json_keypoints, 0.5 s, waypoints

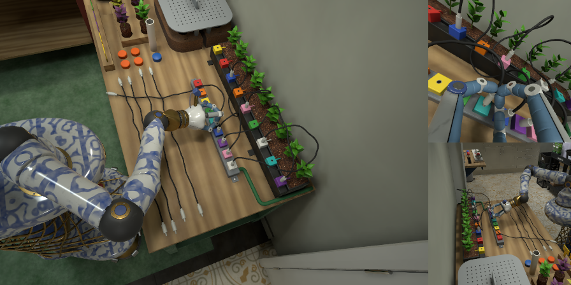R 651 26 93, 92 6 -38, 7 -100 2, 2, tips 0 -13 134, 1 3 133, -10 5 132. Base. Camera 379 -404 929, 23 36 -90, 93 -35 9
{"arm": {"points": [540.1, 18.7, 137.7, 650.3, 36.8, 92.4, 651.9, 15.3, 92.8], "thumb": [0.0, -12.8, 133.7], "index": [0.9, 2.5, 133.4], "middle": [-9.5, 5.2, 132.1]}, "base": [0.0, 0.0, 0.000]}

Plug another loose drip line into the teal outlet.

{"arm": {"points": [528.7, 16.4, 135.8, 638.8, 33.9, 90.3, 640.4, 14.0, 90.9], "thumb": [0.0, -0.8, 124.7], "index": [-14.1, -8.5, 118.4], "middle": [4.5, -2.8, 121.1]}, "base": [0.4, 0.5, 0.000]}
